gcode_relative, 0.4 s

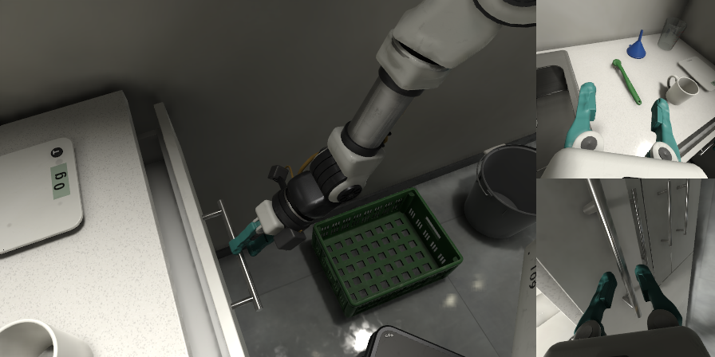R 511 -66 815, 54 54 -64, -46 -46 -77, 25. L 394 378 1150, 88 22 -41, 20 -97 -11, 72. Camera 354 131 1408, 25 -47 -85, -91 -41 -5

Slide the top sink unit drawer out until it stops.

T1 G91 G1 X6.9 Y7.8 Z-7.6
T2 G91 G1 X-0.5 Y0.1 Z0.1
